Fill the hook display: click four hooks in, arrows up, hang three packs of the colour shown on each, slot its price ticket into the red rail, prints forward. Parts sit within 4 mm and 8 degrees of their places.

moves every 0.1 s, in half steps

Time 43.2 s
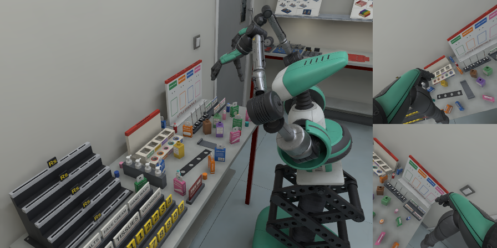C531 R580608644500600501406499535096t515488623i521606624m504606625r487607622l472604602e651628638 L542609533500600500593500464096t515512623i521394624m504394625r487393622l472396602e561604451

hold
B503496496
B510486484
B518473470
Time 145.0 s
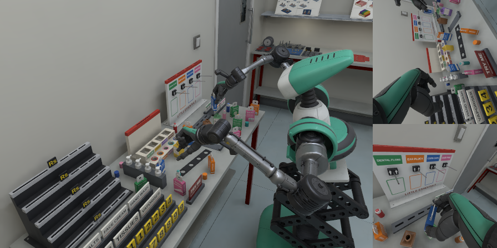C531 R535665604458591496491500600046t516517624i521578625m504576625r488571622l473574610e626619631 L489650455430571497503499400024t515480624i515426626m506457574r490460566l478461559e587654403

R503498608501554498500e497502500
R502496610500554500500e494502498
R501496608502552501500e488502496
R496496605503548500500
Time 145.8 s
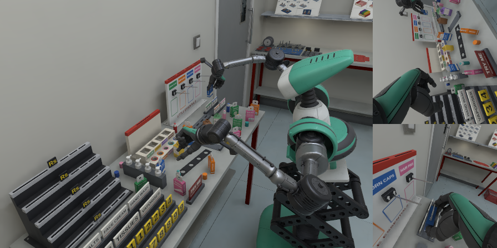C531 R532665645464591520551501586046t516517624i521578625m504576625r488571622l473574610e619622629 L489650455430571497503499400024t515480624i515426626m506457574r490460566l478461559e587654403

R481502518
R491500506
hold
R500498500
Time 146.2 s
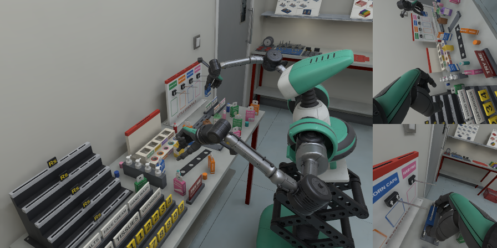C531 R529665648464591522552500585046t516517624i521578625m504576625r488571622l473574610e617622628 L489650455430571497503499400024t515480624i515426626m506457574r490460566l478461559e587654403

hold
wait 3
R499498502500502500500
R496496502
R489494504500504503500
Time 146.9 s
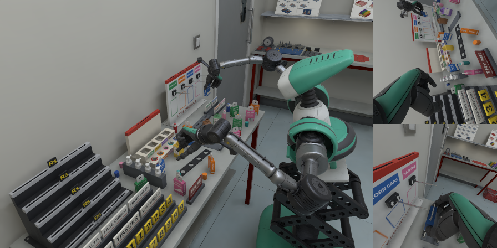C531 R529664648464591522553500585046t516517624i521578625m504576625r488571622l473574610e616622628 L489650455430571497503499400024t515480624i515426626m506457574r490460566l478461559e587654403

R481492508502506504500
R471496515
R460502523502502501500
R448506528
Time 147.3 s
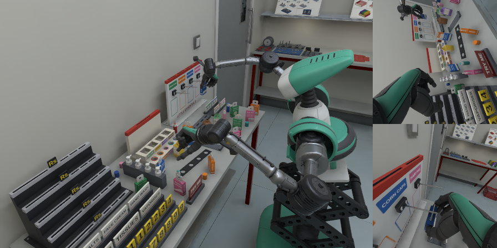C531 R522664652463590524555501583046t516517624i521578625m504576625r488571622l473574610e611624625 L490650455430571497503499400024t515480624i515426626m506457574r490460566l478461559e587654403

R440510532
R442508534
R449506531
R464504521500500503500
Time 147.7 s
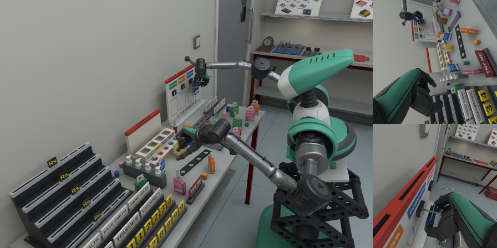C531 R510666658464590524556501583046t516517624i521578625m504576625r488571622l473574610e599630617 L489650455430571497503499400024t515480624i515426626m506457574r490460566l478461559e587654403

R482502511
R494500505
hold
R500502500
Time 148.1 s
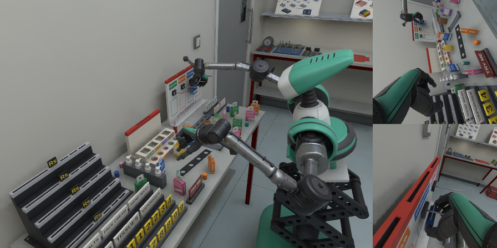C531 R509666659463590524556501583046t516517624i521578625m504576625r488571622l473574610e596632614 L490650455430571497503499400024t515480624i515426626m506457574r490460566l478461559e587654403

R500504500
hold
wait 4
R500500500t500506499i499496500m500498500
R500502500t500501500i500499500m500499500
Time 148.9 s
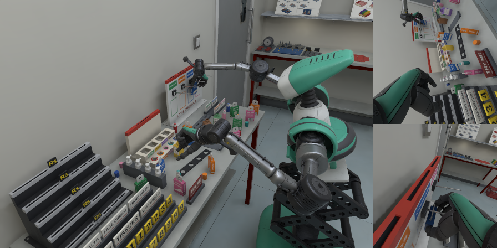C531 R509667659463590524556501583046t516516624i521578625m504576625r488571622l473574610e596632614 L489650455430571497503499400024t515480624i515426626m506457574r490460566l478461559e587654403

Rt500499500i500501500m500501500r500501500l500501500
Rt500498500i500501500m500502500r500502500l500502500
R501502498t500498500i500502500m500503500r500503500l500503500
R503500500t500497500i500503500m500504500r500504500l500504500
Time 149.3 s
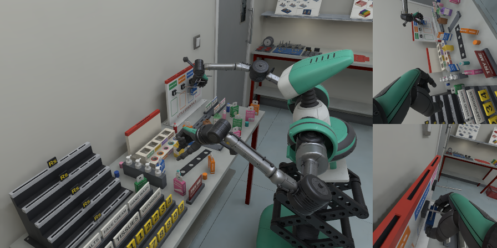C531 R508667659463590524556501583050t516514624i521581625m504578625r488573622l473576610e596632614 L489650455430571497503499400024t515480624i515426626m506457574r490460566l478461559e587654403

R504490498t500492500i500508500m500509500r500513500l500513500
R508478496t500487500i500513500m500513500r500518500l500514499
R516460489t500485500i500514500m500515500r500519500l500514497
R525444484t500490500i500508500l500509496
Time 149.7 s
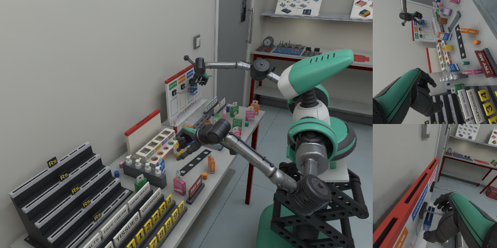C531 R510665658463590524556501583071t515504625i521591626m504589625r488588622l472590609e598630615 L489650455430571497503499400024t515480624i515426626m506457574r490460566l478461559e587654403

R539438482500494500500
R556442482500486500500
R576462490500474500500
R592484495499462502500e632474578
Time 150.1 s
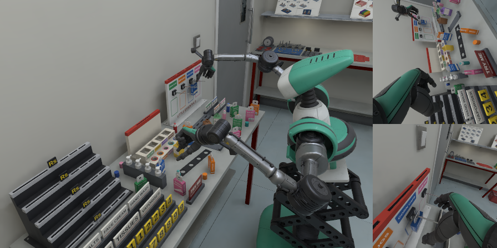C531 R519653655461589522550501587084t515497625i521597626m504596625r488596622l473594607e612621624 L489650455430571497503499400024t515480624i515426626m506457574r490460566l478461559e587654403

R602508497499452502500e649510588
R606520495497446500500e652560591
R608522497499444502500e649592578
R610524498499444502500e643608556
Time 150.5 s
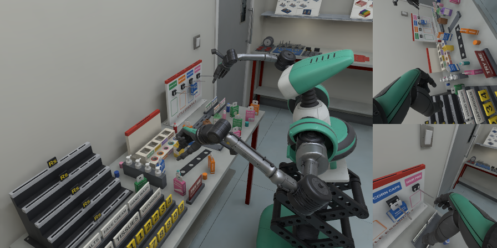C531 R542655654454589505513501599085t515497625i521597626m504596625r488596622l473594607e643630642 L490650455430571497503499400024t515480624i515426626m506457574r490460566l478461559e587654403

R608520497498444503500e641612532
R608522497498444503500
R608522499498444503500
R608520499499444502500
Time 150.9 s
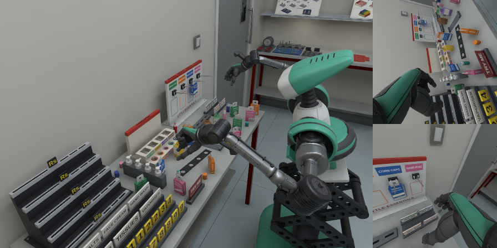C531 R565659653454588487473500596084t515497625i521597626m504596625r488596622l473594607e671654646 L490650455430571497503499400024t515480624i515426626m506457574r490460566l478461559e587654403

R606520500498446503500e603594457
R606520500496446502500e592580449
R607520498496444502500e577572445
R605522497496444502500e557568448
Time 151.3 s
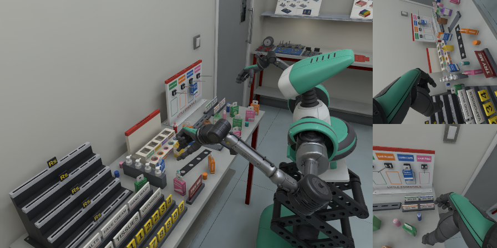C531 R584663652459587472443500582084t515497625i521597626m504596625r488596622l473594607e690672636 L490650455430571497503499400024t515480624i515426626m506457574r490460566l478461559e587653403

R600522498498446503500e548548451
R592524497499448502500 L500498500
R571536489497458500500
R547546481496470499500
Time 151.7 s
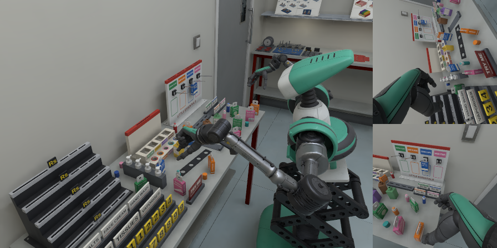C531 R606670651472586457416499554084t515497625i521597626m504596625r488596622l473594607e699681627 L490650455430571497503499400024t515480624i515426626m506457574r490460566l478461559e587653403

R518554476498482499500
R499552474
R491540478498498499500e509518482
R494526485
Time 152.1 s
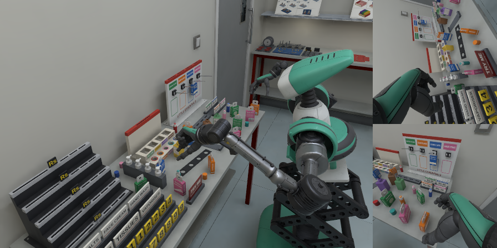C531 R608679646476586455412500547084t515497625i521597626m504596625r488596622l473594607e702685621 L490650455430571497503499400024t515480624i515426626m506457574r490460566l478461559e587654403

hold
R498502499
hold
R500500500
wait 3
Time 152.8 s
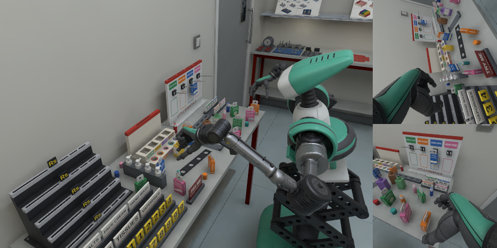C531 R607682645476586454412500547084t515497625i521597626m504596625r488596622l473594607e702686620 L490650455430571497503499400024t515480624i515426626m506457574r490460566l478461559e587654403

R492520494502500501500t500505500i500495500m500494500r500495500l499493502
R482540487503498502500t500511500i500489500m500489500r500490500l499488502
R477556480t499511500i500489500m500488500r500489500l500487501e507514480
R477558480503500502500t499510500i500489500m500488500r500489500e509514479
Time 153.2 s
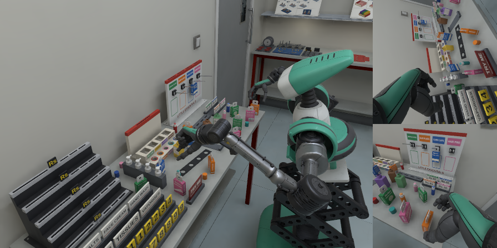C531 R604689643476586455411499546066t515506625i521587626m504586625r488587622l473581610e703687618 L490650455430571497503499400024t515480624i515426626m506457574r490460566l478461559e587654403

R483546482t500510500i500489500m500488500r500488500l500499499e506512482
R491530488t500510500i500490500m500495500r500490500l500498500
R495514494t500508500i500495500m500495500r500495500
R500512497t500500499i500499500m500499500r500495500l500495500
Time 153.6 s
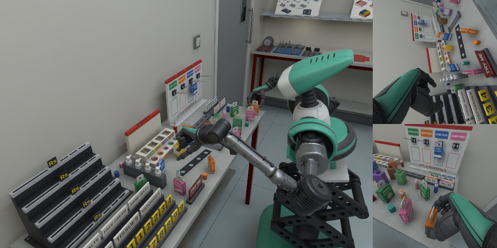C531 R602696640475586456411498546049t515514625i521577626m504578625r488575622l473578609e705689615 L490650455430571497503499400024t515480624i515426626m506457574r490460566l478461559e587654403

Rt500504499i499497499m500498499
Rt500509499i499495499m500497499
Rt500511499
Rt500512499i500493500m500495500r500499500l500499500
Rr500498500l500498500
R499494502i500493499
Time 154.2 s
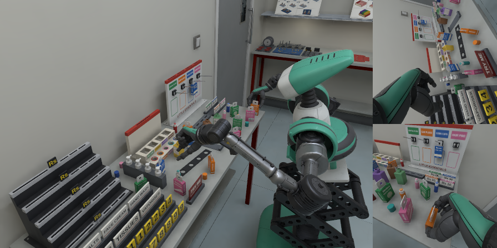C531 R602697640475586456411498546047t515514624i521576626m504577625r488571622l473573609e705689615 L490650455430571497503499400024t515480624i515426626m506457574r490460566l478461559e587654403

R499486502m500495499
R500466500
R500444500e487490523
R500422500e478484536
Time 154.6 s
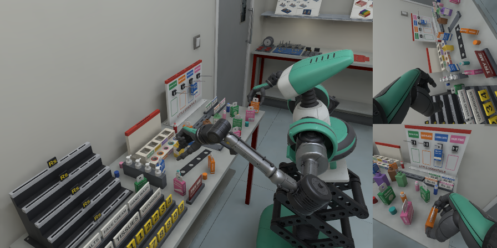C531 R602690640475586456411498546047t515514624i521576625m504576626r488570622l473572609e704688618 L490650455430571497503499400024t515480624i515426626m506457574r490460566l478461559e587654403

R497408500e475476543
R485410496501508498500e472468547
R468422493501518498500
R444446488498534499500
